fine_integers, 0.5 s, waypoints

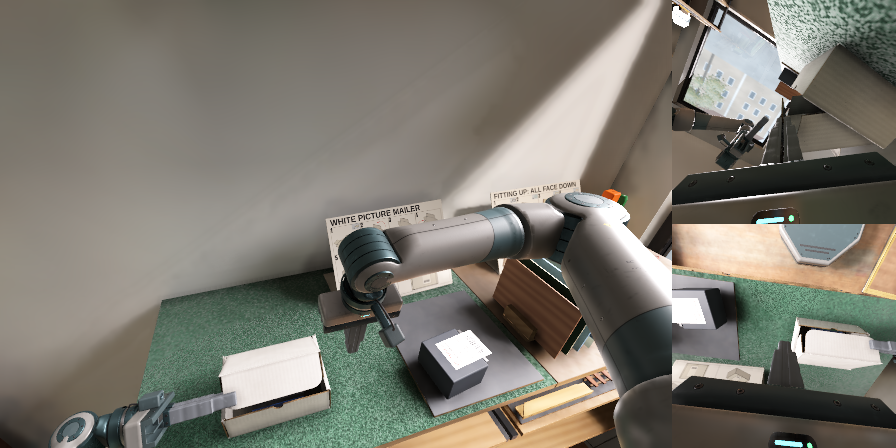R 496 -166 244, 21 -1 -98, 2 100 0, 0. L 520 80 138, -1 -100 0, 76 0 -65, 2. Base. Camera 141 -26 761, 81 -24 -53, -29 -96 0
49558,-16583,24359,319,29319,-105,0,52047,7982,13760,7974,17113,-17083,173,0,0,0

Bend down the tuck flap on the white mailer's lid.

49588,-16617,24359,314,29321,-67,30,51350,7941,16596,3256,20581,-20651,3694,-1,-7,-5
